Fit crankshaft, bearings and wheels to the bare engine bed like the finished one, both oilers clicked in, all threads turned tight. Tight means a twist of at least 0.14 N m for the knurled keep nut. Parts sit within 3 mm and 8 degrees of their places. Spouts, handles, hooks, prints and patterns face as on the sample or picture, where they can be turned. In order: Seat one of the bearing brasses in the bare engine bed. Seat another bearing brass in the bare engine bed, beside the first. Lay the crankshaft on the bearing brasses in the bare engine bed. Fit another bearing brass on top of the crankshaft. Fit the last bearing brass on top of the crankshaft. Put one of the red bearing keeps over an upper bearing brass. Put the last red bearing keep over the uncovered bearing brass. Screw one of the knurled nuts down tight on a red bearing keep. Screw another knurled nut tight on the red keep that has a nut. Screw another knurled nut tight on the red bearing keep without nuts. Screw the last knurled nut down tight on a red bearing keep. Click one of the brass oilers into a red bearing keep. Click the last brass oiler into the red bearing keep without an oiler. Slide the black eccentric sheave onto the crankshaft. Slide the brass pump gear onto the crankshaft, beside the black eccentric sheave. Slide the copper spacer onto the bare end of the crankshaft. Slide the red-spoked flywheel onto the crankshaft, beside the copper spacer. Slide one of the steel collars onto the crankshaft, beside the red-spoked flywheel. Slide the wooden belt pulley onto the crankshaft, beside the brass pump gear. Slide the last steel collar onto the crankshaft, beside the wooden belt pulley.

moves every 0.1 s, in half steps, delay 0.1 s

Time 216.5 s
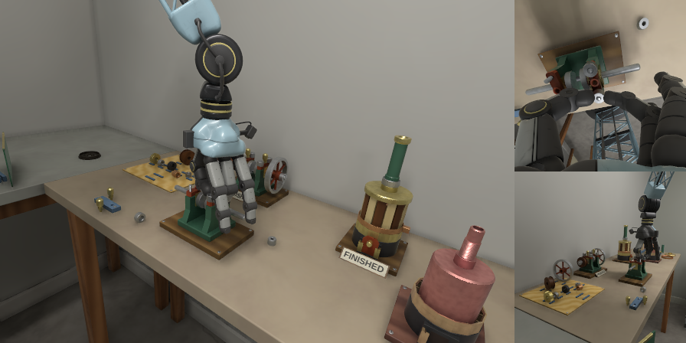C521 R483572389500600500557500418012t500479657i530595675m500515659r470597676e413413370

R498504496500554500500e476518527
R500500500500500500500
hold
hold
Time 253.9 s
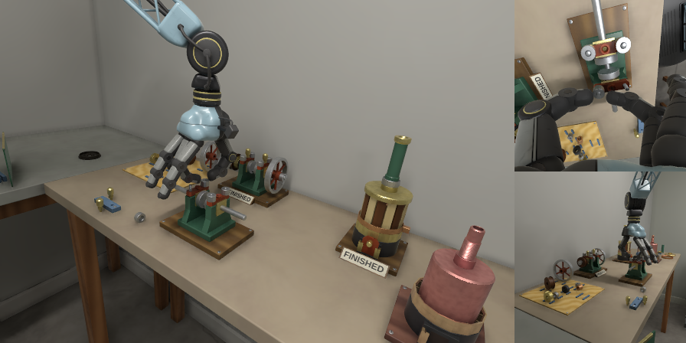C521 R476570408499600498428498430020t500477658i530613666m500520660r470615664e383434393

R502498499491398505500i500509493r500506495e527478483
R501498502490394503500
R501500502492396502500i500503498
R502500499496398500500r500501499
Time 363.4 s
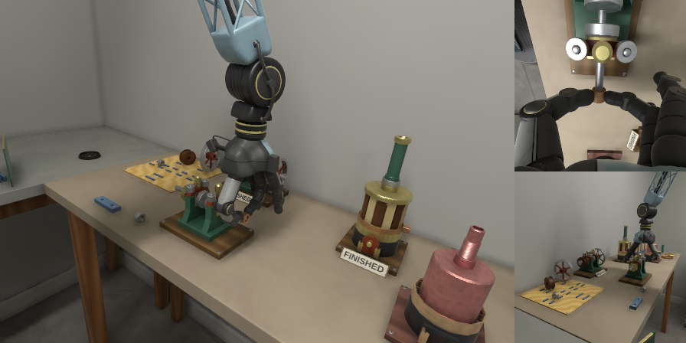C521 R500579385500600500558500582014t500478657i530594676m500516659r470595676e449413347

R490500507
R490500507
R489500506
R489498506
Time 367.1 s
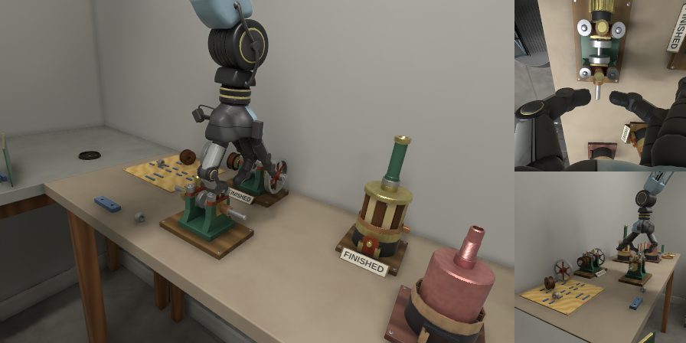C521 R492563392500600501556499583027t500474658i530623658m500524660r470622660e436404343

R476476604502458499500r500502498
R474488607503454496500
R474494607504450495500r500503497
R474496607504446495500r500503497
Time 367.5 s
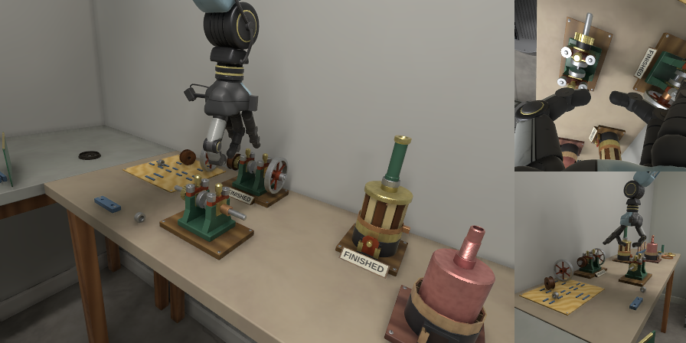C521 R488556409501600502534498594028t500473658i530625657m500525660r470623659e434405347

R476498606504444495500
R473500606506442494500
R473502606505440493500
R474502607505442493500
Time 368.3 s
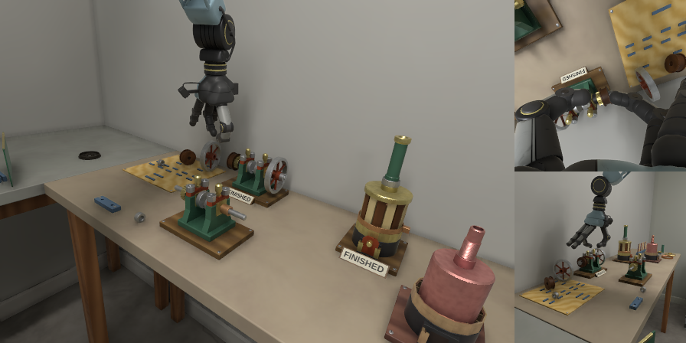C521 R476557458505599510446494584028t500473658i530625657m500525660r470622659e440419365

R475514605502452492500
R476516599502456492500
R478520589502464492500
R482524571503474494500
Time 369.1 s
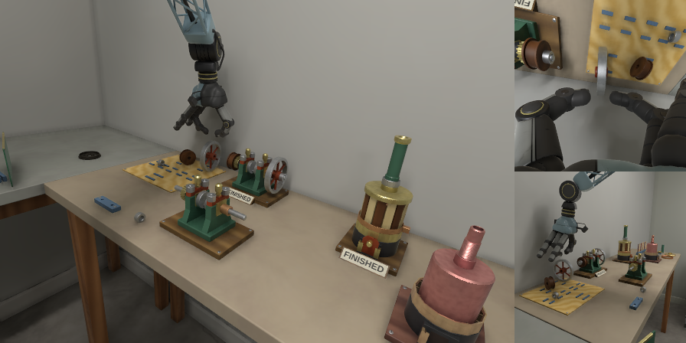C521 R467565493507599515411500545028t500473658i530625657m500525660r470622659e442438384

hold
hold
R499504498510496522500e535502481
R500510500520494541500e572510466
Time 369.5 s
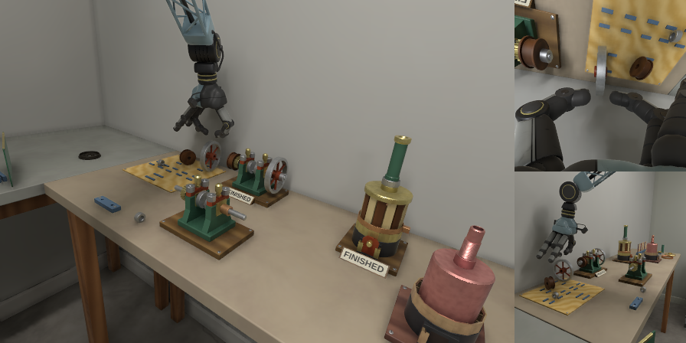C521 R467565493508598516411500545028t500473658i530625657m500525660r470622659e442438384

R508514498522494540500e583520464
R504518500515494528500
R498520501509498516500
R499524498t500502500m500499500r500503498
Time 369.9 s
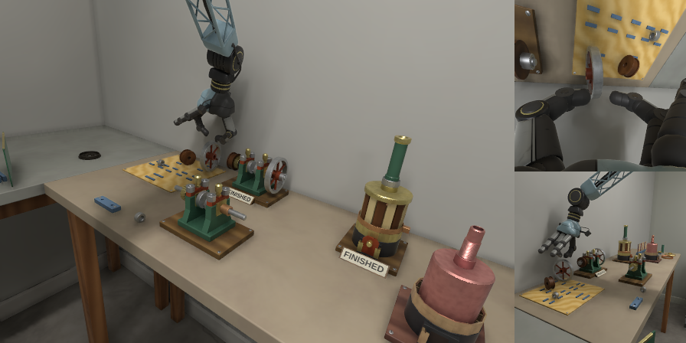C521 R467568493483595527412473539028t500473658i530625657m500525660r470622659e456442378

R499520498t500505500m500495500
R500512500
R500506500t500504500m500495500
R502504499t500503500m500495500
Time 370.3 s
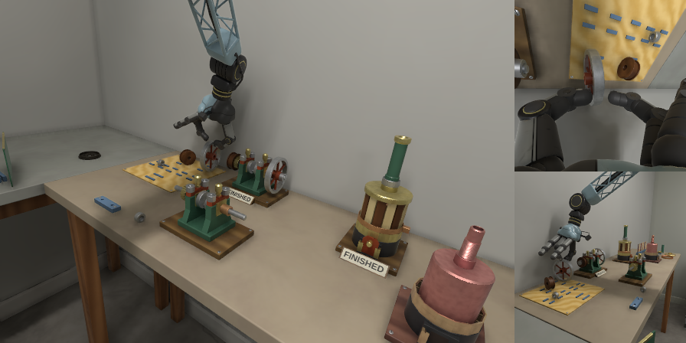C521 R467572493480594529413470539021t500477658i530625657m500521660r470624657e459444378

Rt500503500m500495500
Rt500503500m500495500
Rt500504500m500501500
Rt500500499m500499500
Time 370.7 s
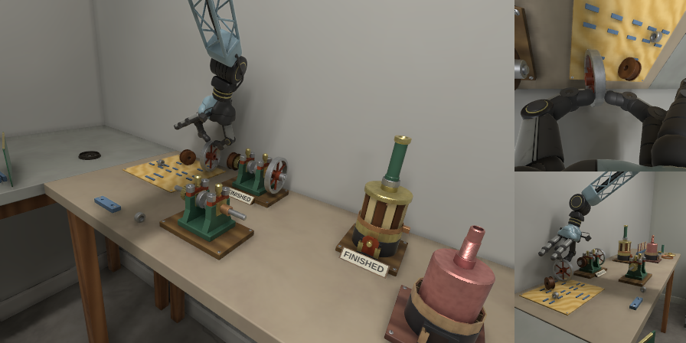C521 R467572493480594529413470539013t500480658i530625657m500516660r470625657e459445378

Rt500506496i500498502m500488494r500496503
Rt500512492i500494505m500477486r500493506
Rt500517489i500492507m500472480r500492506
Ri500492506m500474483r500492506
Rt500518490i500492506m500473483r500492506
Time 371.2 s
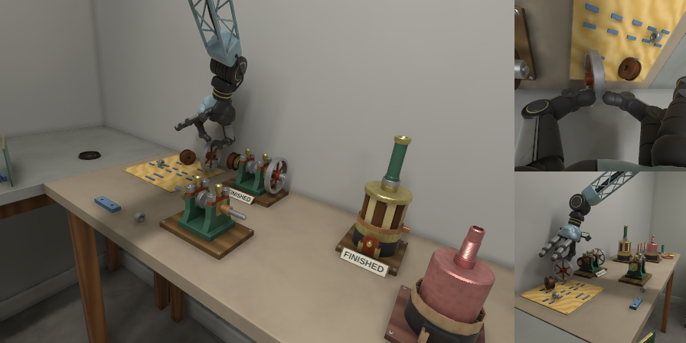C521 R467572493480594529413470539008t500481657i530620661m500513658r470619662e459445378

Ri500492506r500492505
Ri500492505r500492505
Rt500513492i500495503m500479487r500495503
Rt500504497i500501499m500492496r500502499
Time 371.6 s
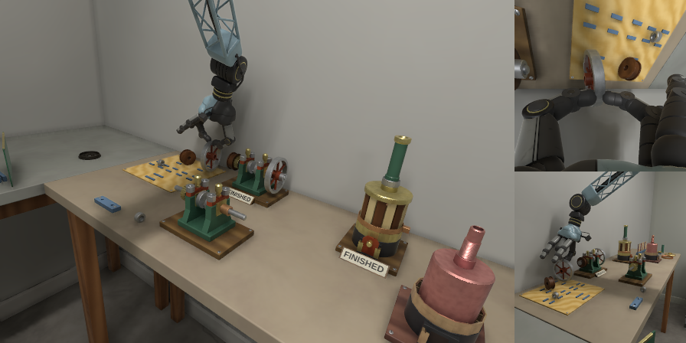C521 R467572493480594529413469539008t500482657i530610668m500514659r470609668e460445378

Rt500499500i500506496m500499500r500505497
Rm500500499
Rt500499500
Rm500500499
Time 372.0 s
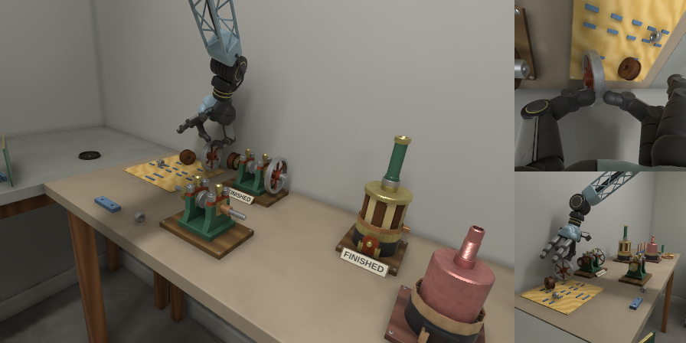C521 R467572493480594529413469539010t500481657i530612667m500514659r470611667e460445378

Rt500498500m500502500
Rt500497500
R500498500
R500484500t500494500i500503498m500506500r500503498
R500468500t500492501i500507495m500507501r500508495
R500462500t500493501i500508493r500509493
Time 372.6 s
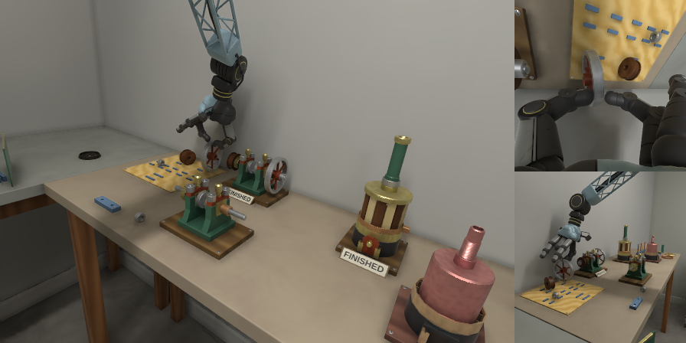C521 R467571493480594529413470539017t500477657i530614666m500518659r470612666e459444378

R500468500i500507494m500504501r500508494
R500482500t500501500i500504496r500504496
Ri500503497
Ri500505496r500505496
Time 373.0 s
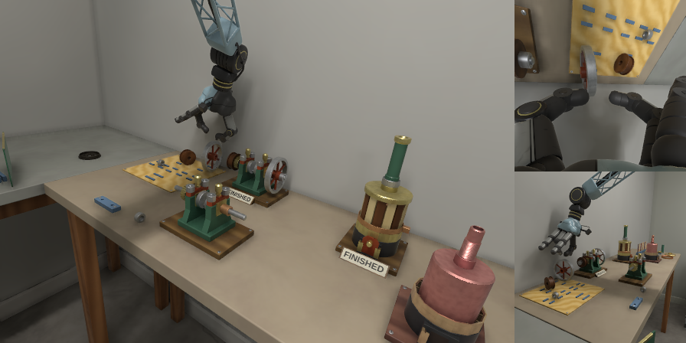C521 R467565493480594529413470539030t500471658i530620661m500524660r470621661e458441376

Ri500503497r500503497
Rr500504496
R504504498500498500500i500505496r500502498
R508508498i500505496
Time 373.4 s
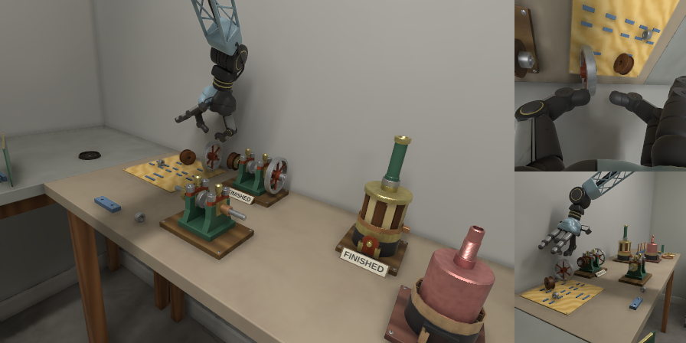C521 R467565493480594529413470539028t500473658i530619662m500524660r470623658e458441376

R508514498500498500500
R504518498i500504497
R500524500
R500524500t500502500m500498500
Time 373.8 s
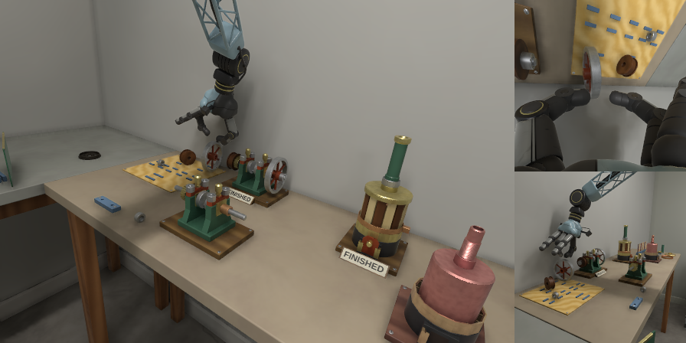C521 R468568493480594528412470538028t500473658i530624658m500524660r470625657e460443377

R500520500t500505500m500495500
R500512500
R500506500t500504500m500495500
R500504500t500503500m500495500
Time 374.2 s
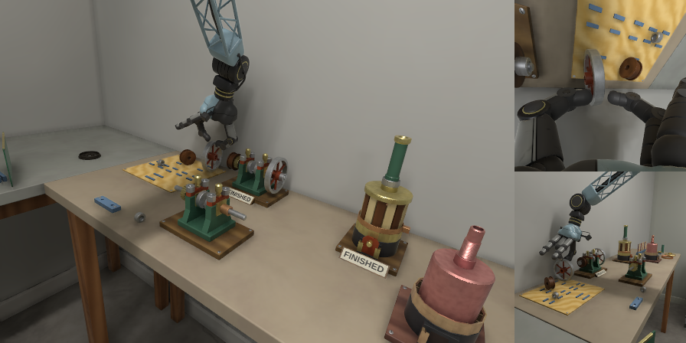C521 R468572493480594529412470538023t500475658i530624658m500522660r470625657e460445378

Rt500503500m500495500
Rt500503500m500495500
Rt500504500m500499500
Rt500502498m500495497r500499501
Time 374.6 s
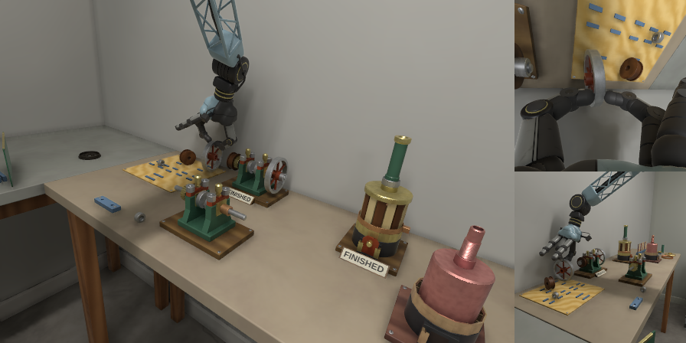C521 R468572493480594529412470538013t500479658i530624658m500516661r470625657e460445378

Rt500509494i500497502m500484490r500493506
Rt500515490i500493505m500474482
Rt500517489i500491507m500473481r500492506
Rt500518490i500493505m500473483r500492506
Ri500497502r500492506
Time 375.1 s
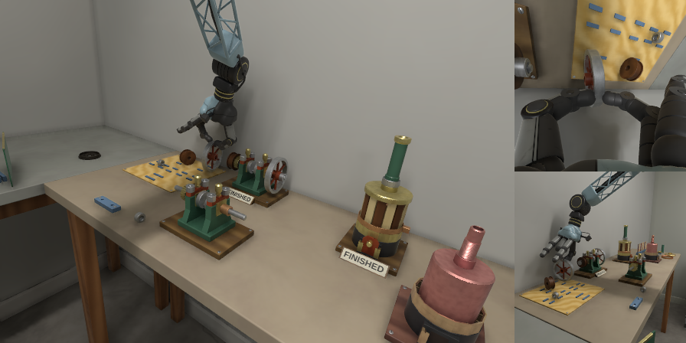C521 R468572493480594529412470538008t500481657i530613666m500513658r470618662e460445378

Ri500499500r500492505
Ri500501499r500492505
Rt500513492m500479487r500495503
Rt500505498i500503498m500492497r500502499
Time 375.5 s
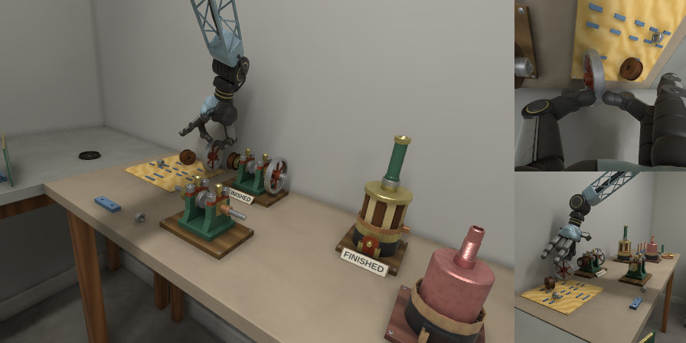C521 R468572493480594529413469538008t500482657i530604673m500513659r470608669e461445378

Rt500499500m500499500r500505497
Rm500500499
Rt500499499m500500499
Rt500499499m500500499
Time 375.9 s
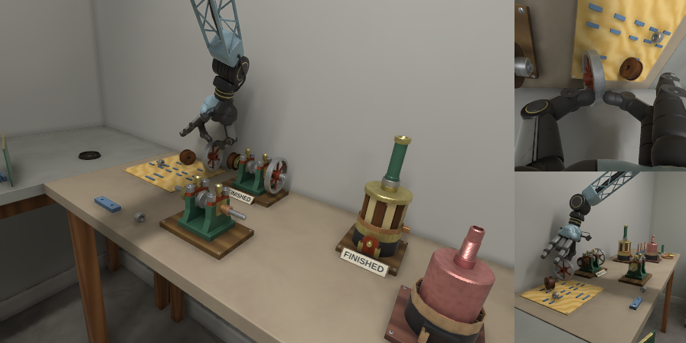C521 R468572493480594529412470538011t500480658i530603673m500515659r470611668e460445378

Rt500498500m500502500
Rt500498500
R500498500t500498500
R500484500t500494500i500509494m500506500r500504497
R500468500t500492501i500511492m500508501r500509494
R499462498t500494501i500516488r500510492
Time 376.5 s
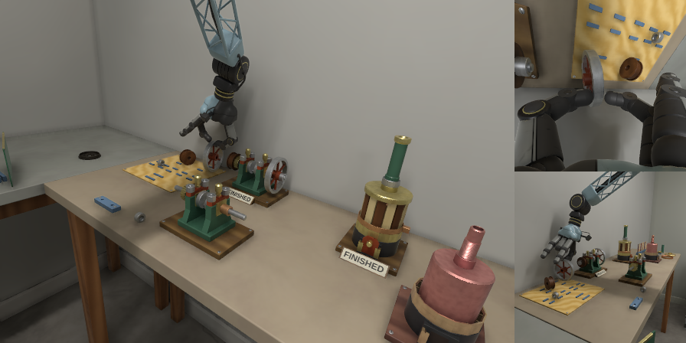C521 R468571493480594529412470538018t500476657i530604673m500518659r470612667e460445378

R499468498t500497501r500508493
R500482500t500501500i500511492r500505496
Rt500502500r500504497
hold
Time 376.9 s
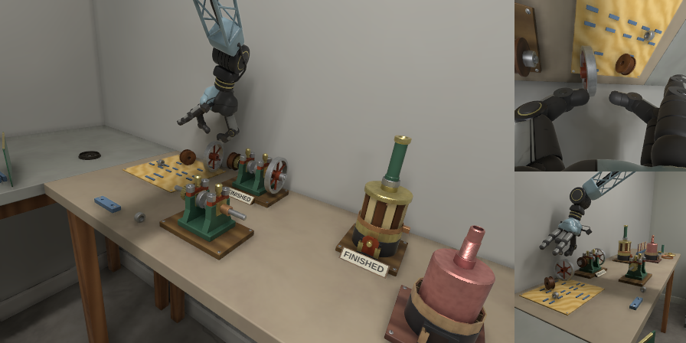C521 R468565493480594529412470538029t500471658i530615665m500524660r470623658e459441376

Ri500506495
Ri500505495
R504502500
R508508498500498500500
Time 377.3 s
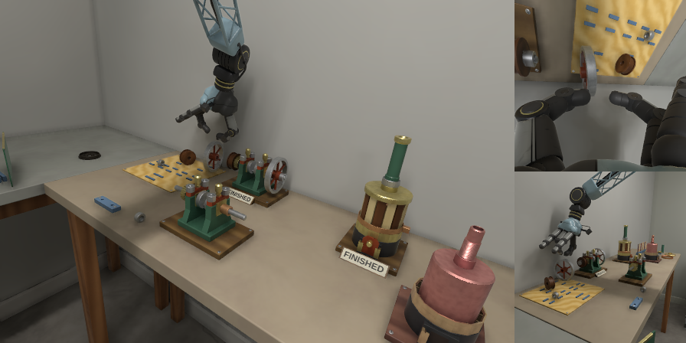C521 R468565493480594529412470538028t500473658i530622660m500524660r470625657e459442376

R508514498
R504518500
R500522500
R500526500t500502500m500499500
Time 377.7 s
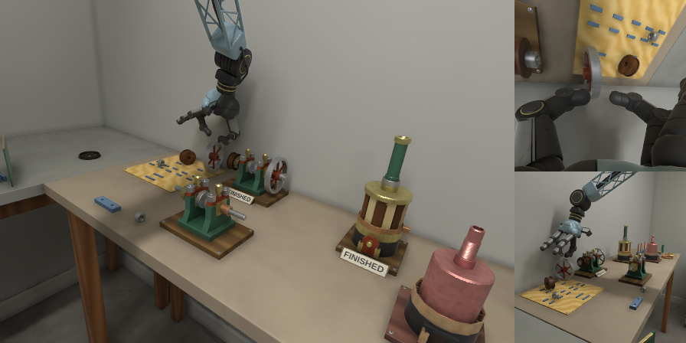C521 R470567493479594528412470537028t500473658i530624657m500524660r470625657e461444376

R500520500t500505500m500495500
R500512500
R499506498t500504500m500495500
Rt500503500m500495500
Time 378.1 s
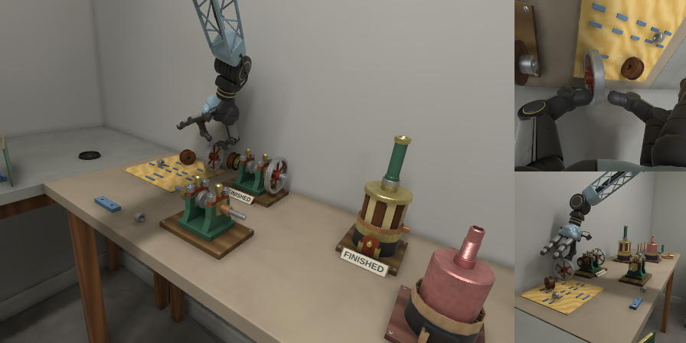C521 R470572493479594528412470537021t500476658i530624657m500521660r470625657e461446377

Rt500503500m500495500
R500500500t500503500m500495500
Rt500504500m500500501
Rt500502498i500500501m500495497
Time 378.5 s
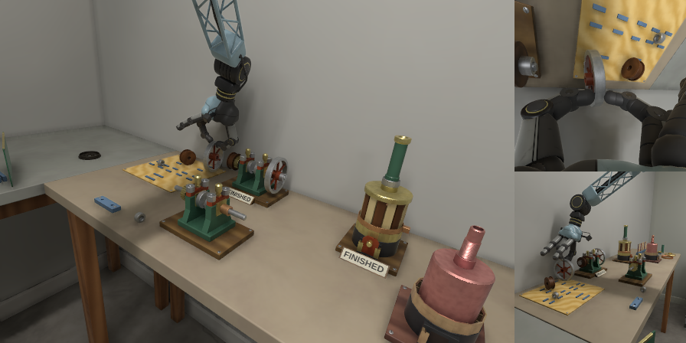C521 R469572493479594528412470537013t500479658i530624657m500516660r470625657e461446377

Rt500509494i500496504m500484490r500497503
Rt500515490i500493506m500474482r500493506
Rt500517489i500493506m500473481r500491508
Rt500518490i500492506m500473483r500492506
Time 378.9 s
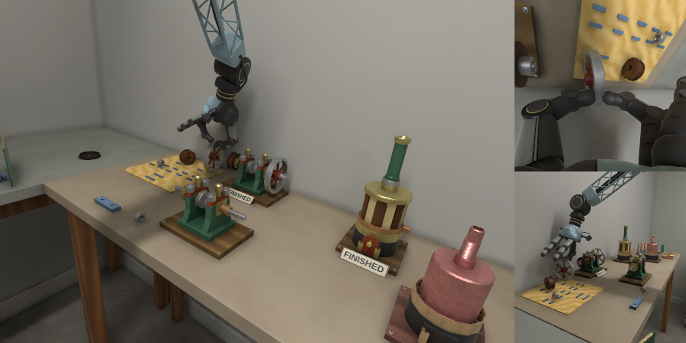C521 R469572493479594528412470537009t500481657i530621660m500514658r470622660e461446378

Ri500492506r500492506
Ri500492506r500493505
R500500500i500492505
Ri500492505
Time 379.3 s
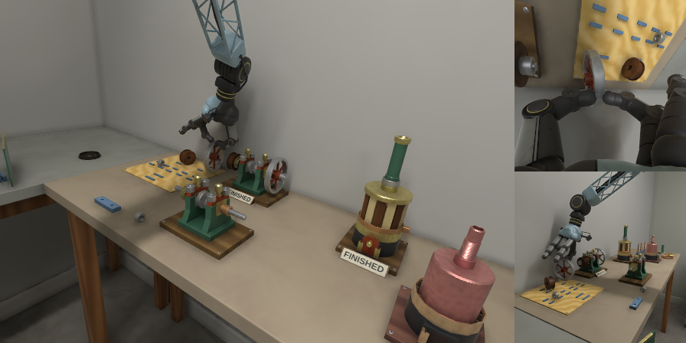C521 R470572493479594528412470537008t500482657i530611668m500513659r470607671e461446377

R500498500i500492504r500501499
R500494500i500492504
R499488498
R501482493t500517489i500493503m500473482
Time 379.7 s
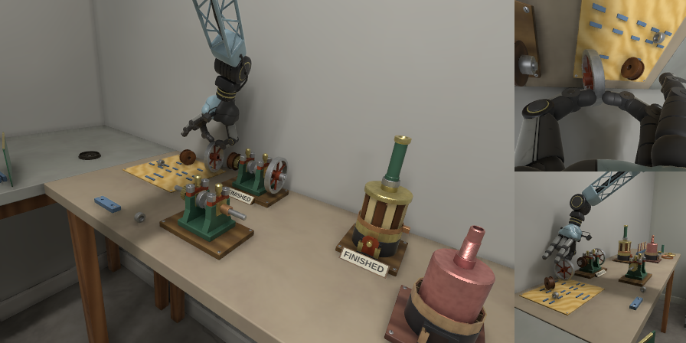C521 R469572493479594528412469537007t500482658i530601673m500513659r470603673e461446377

R499478480t500519488m500471480
R497480465
R499484451
R499488444500500500500
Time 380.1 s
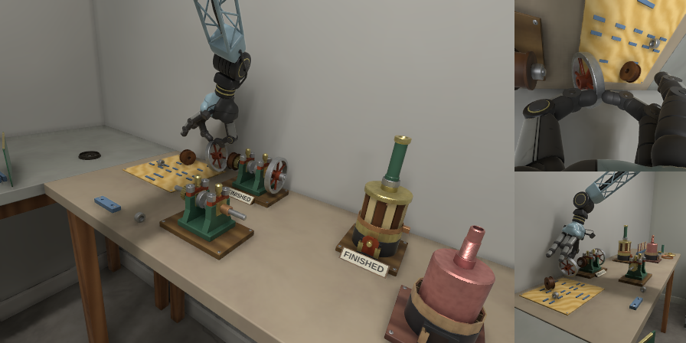C521 R469569487479594529412469537005t500483657i530595676m500512661r470603674e461442374

R497494440m500471477
R497500440
R498502446
R498502454
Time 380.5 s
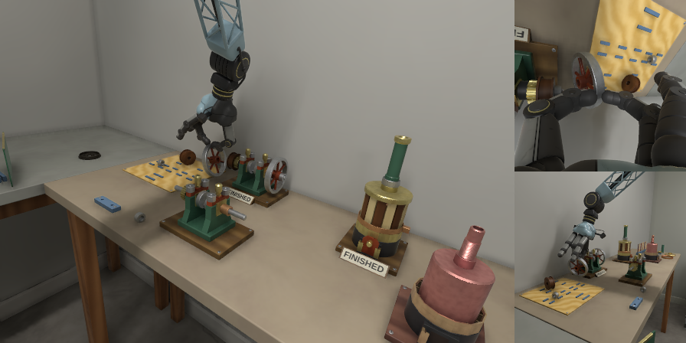C521 R469569476479593529412469537005t500483658i530595676m500512662r470603674e463435366

R498504462
R499506469501500502500
R499506478
R501506486
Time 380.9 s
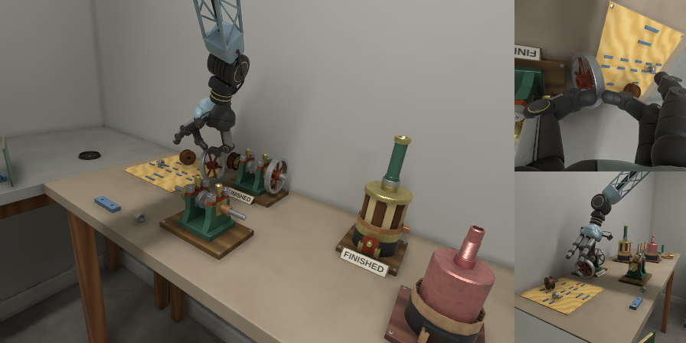C521 R468571468479593529412468537005t500483658i530595676m500512662r470603674e465432361

R497502495t500518489m500470476
hold
R500494500499500498500
R502494499
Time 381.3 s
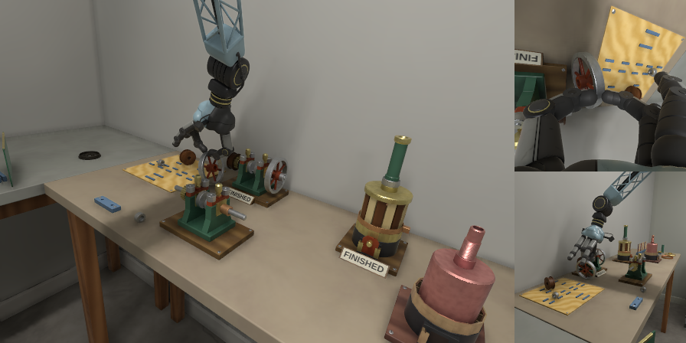C521 R468572466478593529413468537005t500483658i530595676m500512662r470603674e466432360

hold
R497496495
R494496489
R490496485
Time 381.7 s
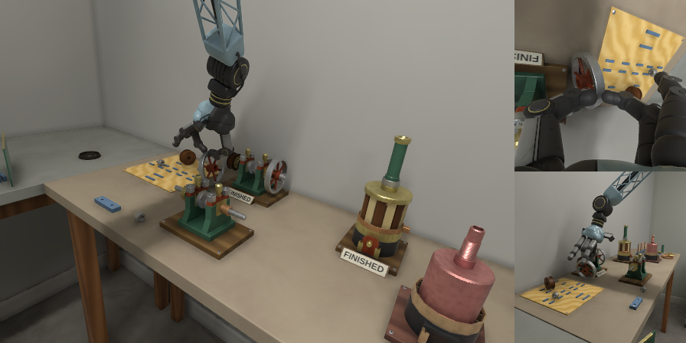C521 R468572466478593529413468537005t500484658i530595676m500512662r470603674e465432360

R486496483t500517489m500470474
R488498486
R493498492
R497500495
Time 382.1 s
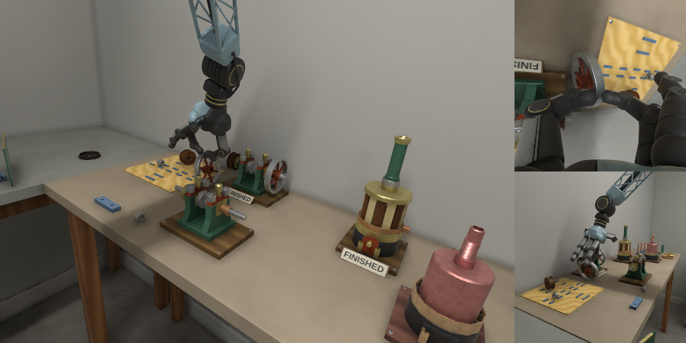C521 R465573463478593529413468537005t500483658i530595676m500512662r470603674e465430359

hold
R501498497
hold
hold
R504496498500500500500
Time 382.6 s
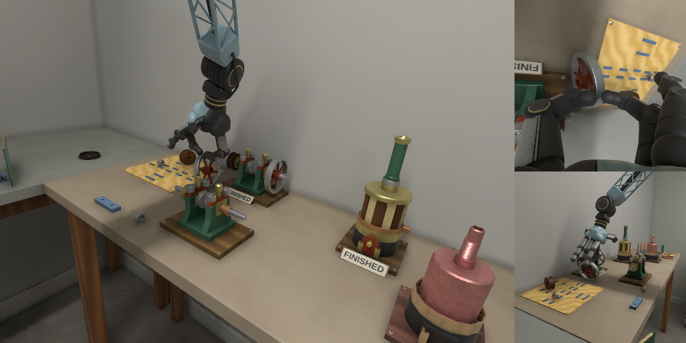C521 R465573463478593529413468537005t500484658i530595676m500512662r470603674e465430359

R507496496501500502500
R511496494502500504500
R513494491503500505500t500517490
R515496490504498507500
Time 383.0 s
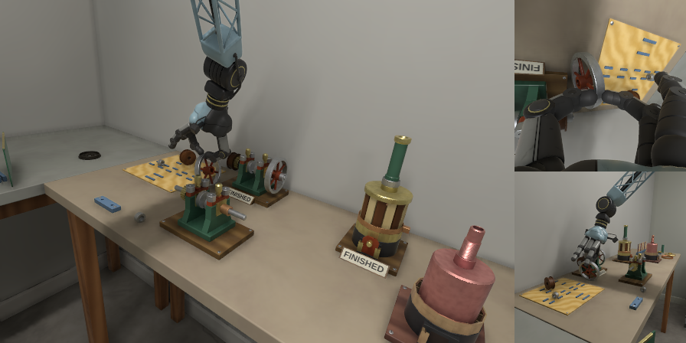C521 R466573462477593530413467537005t500484658i530595676m500512662r470603674e467431357

R517496489505500509500
R519496490505500509500
R517498489504500507500
R515498490503500505500
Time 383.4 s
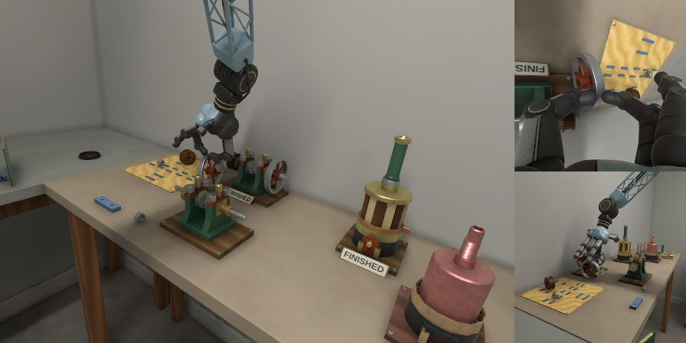C521 R469573460471590532415460535005t500484658i530595676m500512662r470603674e474434352

R511500492505500504500
R509500495e511508492
R507500496501500502500e504504498
Rt500517490m500469473e499502503
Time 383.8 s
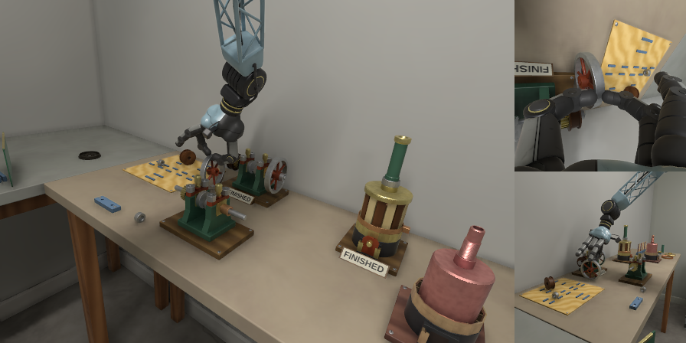C521 R472572459468588535417456534005t500483658i530595676m500512661r470603674e478436348

hold
hold
R502504499t500509496m500482488r500503498
Rt500501500m500499500r500501500
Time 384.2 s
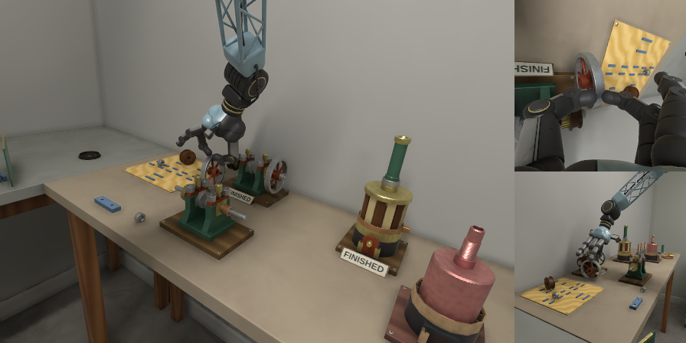C521 R472572459467588535417455533005t500483658i530595676m500512661r470603674e479436348

R504504495t500499500m500501500
Rm500499500
R504504498m500499500r500501500
R504504498t500499500i500502499m500499500
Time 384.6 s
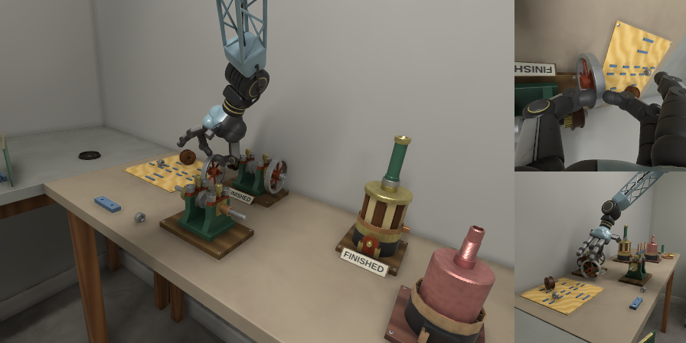C521 R473572458467588535417456534008t500482658i530595676m500514661r470603673e479436348

Rt500495500i500504498m500504500r500502499
R502504499t500497500i500510495m500504500r500506496
Rt500495500i500512494m500508500r500509494
Rt500494499i500514492m500508499r500512492
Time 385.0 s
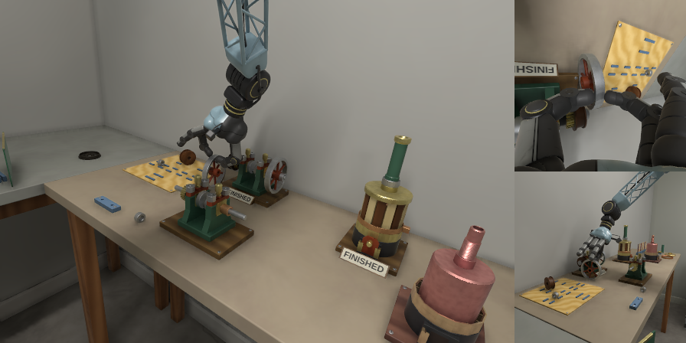C521 R474573458468588535417456534014t500479658i530602673m500517661r470606672e479437348

Rt500491500i500514490m500509499r500507495
Rt500494500i500514490r500511491
Rt500497500i500511492m500503500
Ri500507495r500509492
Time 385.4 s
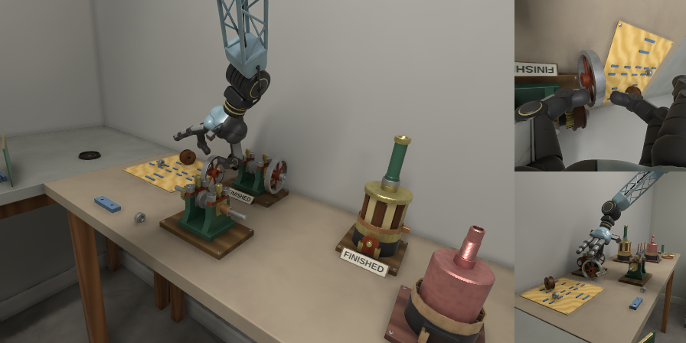C521 R474573458468588535417456534030t500472658i530617663m500525660r470615665e479437348

Ri500503497
hold
Ri500501499
Ri500503497
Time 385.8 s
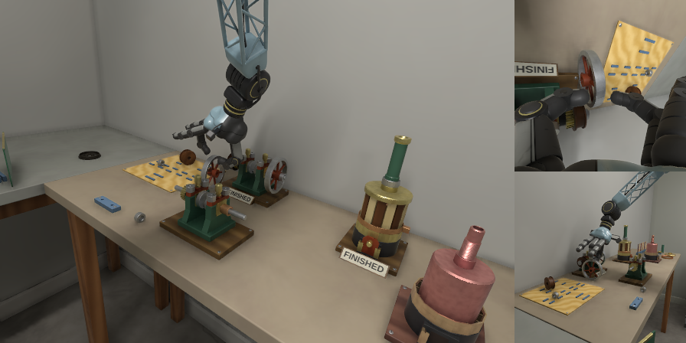C521 R474573458468588535417456534031t500471658i530621660m500526660r470624657e479437348

Ri500503497
Ri500505496
R500500500497500499500t500501500i500504496m500499500
R498500501489502492500t500502500i500504497m500497499r500499501
R497500504480502484500t500501500i500503497m500499500r500501500
R496498505473502476500i500504496e422470562
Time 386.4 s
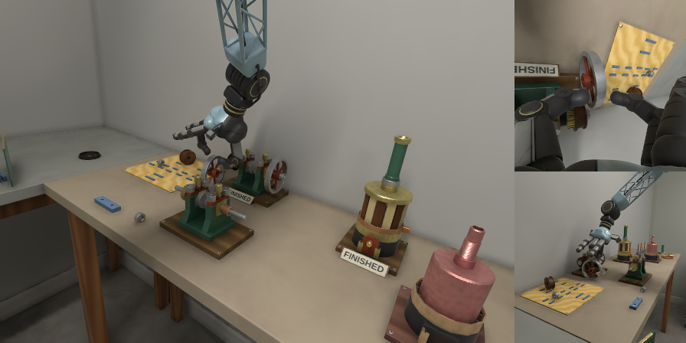C521 R474573458468589534417457535031t500472658i530621660m500526660r470624657e476435350

R498500505472504474500i500502498e429480561
R501502502472504474500
R500502504472502474500t500501500m500498500
R497500504473502476500t500505500m500495500
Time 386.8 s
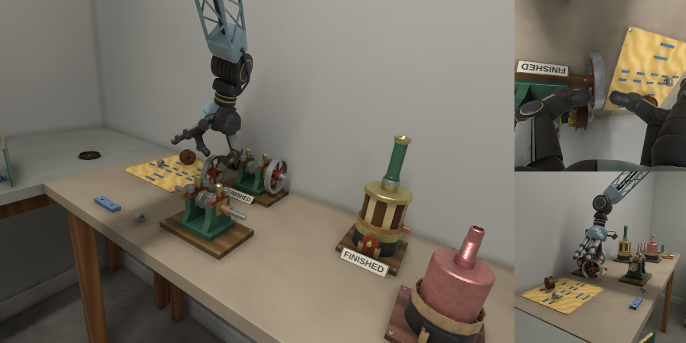C521 R474574458486598515412481543029t500473658i530625657m500525660r470623658e461431363

R499498503478502480500
R501498502486502487500m500495500
Rt500503500m500495500
Rt500503500m500495500
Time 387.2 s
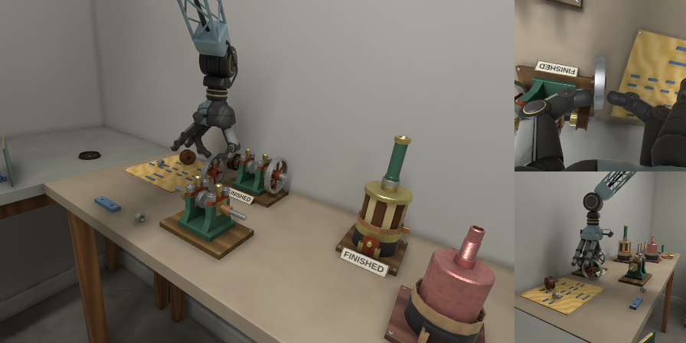C521 R474574458498600501411498545021t500476658i530625657m500521660r470623659e450431373

Rt500503500m500495500
Rt500504500m500495500
Rt500500499m500499499
Rt500502498i500497502m500496497r500500499
Rt500505497i500493506m500492495r500496503
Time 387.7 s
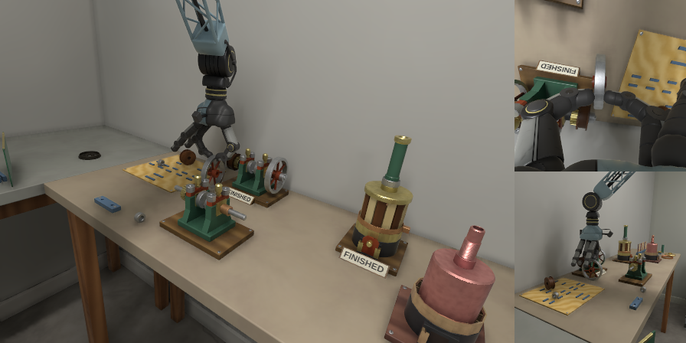C521 R474574458500600499411500546012t500479658i530625657m500515661r470623659e449431373

R500500500500498500500t500506496i500493506m500489494r500493506
R499500498500490500500t500506497i500492506r500493505
R499500498500482500500t500507497i500492506m500489495r500494504
R500498500500472500500i500492506r500495503
